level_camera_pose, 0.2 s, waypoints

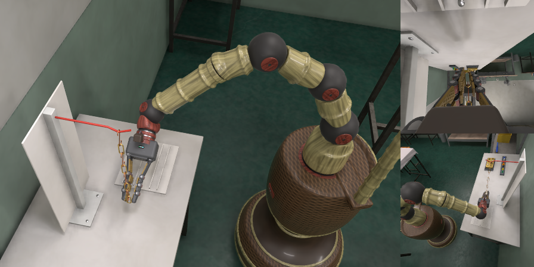R -149 1035 611, -18 42 -89, 98 1 -19, 14. Base. Camera 1138, 5 76 64, 100 -6 0
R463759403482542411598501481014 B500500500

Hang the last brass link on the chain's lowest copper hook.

R463761402482542411598501481008
